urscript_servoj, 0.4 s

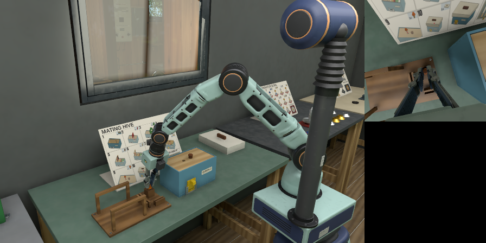R joints -50 42 -8 96 -12 28 46, 500 378 79, 32 4 -95, 16 -99 1, 13. Torso joints 404. Base. Camera -487 840 760, 79 -51 -34, -53 -85 1
servoj([-0.8771, 0.7259, -0.1477, 1.6711, -0.2180, 0.4932, 0.7999])
rq_move(232)
set_torso([0.404])
set_base([0.000, 0.000, 0.0000])

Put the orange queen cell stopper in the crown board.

servoj([-0.8382, 0.5881, -0.1310, 1.6972, -0.2087, 0.5961, 0.7384])
rq_move(243)
